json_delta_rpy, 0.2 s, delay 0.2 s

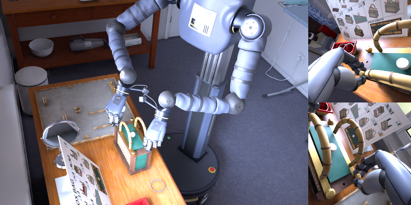R 545 -70 146, 0 0 -100, 96 27 0, 7, tips 15 36 123, 24 56 125, 5 58 125, -10 43 56, -22 41 51. L 540 128 147, 0 0 -100, -94 -33 0, 7, tips 14 -35 124, 25 -57 126, 5 -57 125, -10 -41 57, -21 -40 52. Base. Camera 1247 684 1202, -58 -46 -67, -68 73 9

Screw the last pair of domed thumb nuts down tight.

{"right": {"grip": 0.00}, "left": {"position": {"x": -0.5, "y": -0.4, "z": -0.7}, "rotation": {"roll": 0.0, "pitch": 0.1, "yaw": -5.9}, "grip": 0.00, "index": {"index_x": -0.3, "index_y": 1.0, "index_z": -0.3}, "ring": {"ring_x": -0.8, "ring_y": -1.6, "ring_z": -1.5}, "little": {"little_x": -0.6, "little_y": -1.7, "little_z": -0.4}}}
